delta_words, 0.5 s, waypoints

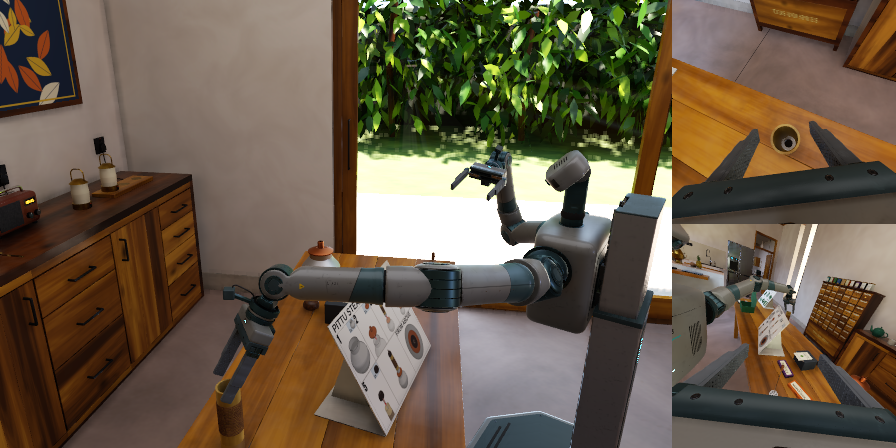R 484 514 1792, -61 26 -75, -79 -12 60, 128. L -251 708 952, -48 86 -19, -36 0 93, 92. Base. Camera 890, 0 34 94, 100 1 0

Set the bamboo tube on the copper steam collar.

R right 0 tipaway 0 L right 2 down 43 away 1 tipaway 0 B500500500
